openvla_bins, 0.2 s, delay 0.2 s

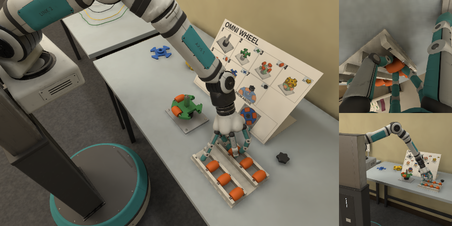R 227 127 761, 29 88 38, 47 21 -85, 30, tips 0 -24 147, 111 -36 131, 14 19 147, -13 18 147, -109 -35 133. Base. Camera 711, -5 -63 -77

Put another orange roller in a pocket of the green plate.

128 123 122 128 128 128 23 128 128 128 125 129 130 128 128 128 128 128 128 131 129 130 128 128 128
